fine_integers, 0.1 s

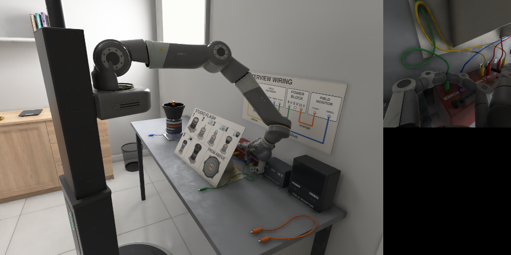R 618 -220 40, 6 50 -86, 29 82 49, 0, tips 0 -15 158, 30 125 157, 0 8 160, -30 125 157. Base. Camera -235 -783 579, 61 72 -33, 77 -64 1
61755,-21981,4010,-4726,-29770,-8154,0,0,-1496,15783,3034,12493,15678,0,765,16004,-3035,12464,15706,0,0,0

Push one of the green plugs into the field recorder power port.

62670,-22151,4101,-4736,-29835,-8167,0,0,-1169,15599,3034,12703,15464,0,227,15707,-3034,12667,15500,17,0,0
